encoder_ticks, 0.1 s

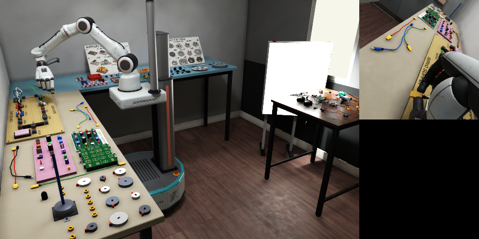R joints 34 40 82 -118 -101 76, 550 -211 918, -2 3 -100, -2 100 3, 1, tips 25 51 154, 26 81 156, 9 64 89, -14 61 80, -31 59 72. Torso joints 529. Base. Camera 618 1889 1516, -41 -83 -39, -89 45 -2
2437,2507,2984,702,897,2908,1,25,51,154,26,81,156,9,64,89,-14,61,80,-31,59,72,529,0,0,2048

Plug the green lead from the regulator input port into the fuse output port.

2441,2436,3073,738,976,2790,0,26,67,145,29,66,147,9,64,89,-14,61,79,-31,59,72,529,0,0,2048
